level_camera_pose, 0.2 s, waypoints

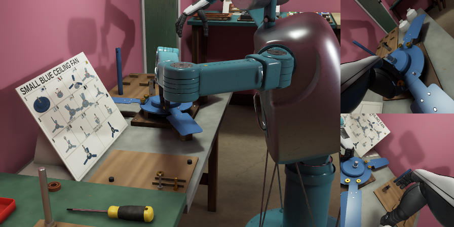R 83 344 1770, 0 100 0, -100 0 -3, 86, tips 15 -4 124, 21 97 125, 4 98 125. L -24 537 1478, 0 100 0, 21 0 -98, 10, tips 15 -34 124, 24 -59 126, 6 -59 125. Base. Camera 616, -1 36 93, 100 2 0
R521586692500600500400500497086t500500500i500500500m500500500 L494634620500600500521500402010t500500500i500500500m500500500 B500500500

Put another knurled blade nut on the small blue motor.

R521586692500600500400500497087i500499500 L494634620500600500483500401000t501487496i498506498m499507497
